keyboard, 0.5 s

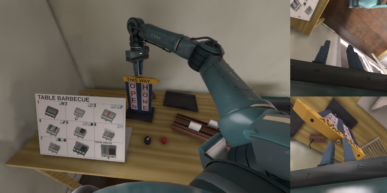R -36 217 509, 1 100 0, -74 1 -67, 20. L -389 79 16, -1 100 1, 33 1 -94, 40. Base. Head -29 37. Camera 1292, 0 60 80, 100 0 0

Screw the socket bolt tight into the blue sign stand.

R> d2 f6 s1
